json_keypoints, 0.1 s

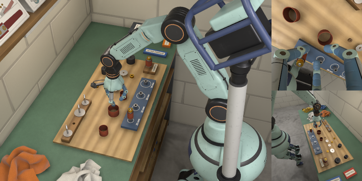R 452 -48 136, -2 0 -100, 5 -100 0, 38, tips 0 -27 147, 23 13 147, -24 14 147. Base. Camera 47 1005 1268, 20 -69 -69, -96 -28 0
{"arm": {"points": [454.5, -48.3, 255.7, 450.9, -19.2, 135.7, 454.0, -77.3, 135.7], "thumb": [0.0, -26.9, 146.8], "index": [23.4, 13.2, 146.6], "middle": [-23.8, 13.9, 147.1]}, "base": [0.0, 0.0, 0.000]}

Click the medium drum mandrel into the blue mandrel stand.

{"arm": {"points": [506.4, -58.1, 251.7, 501.2, -29.2, 131.8, 509.4, -86.7, 131.6], "index": [23.7, 12.9, 146.2], "middle": [-23.7, 13.8, 147.1]}, "base": [-0.1, 0.0, 0.000]}
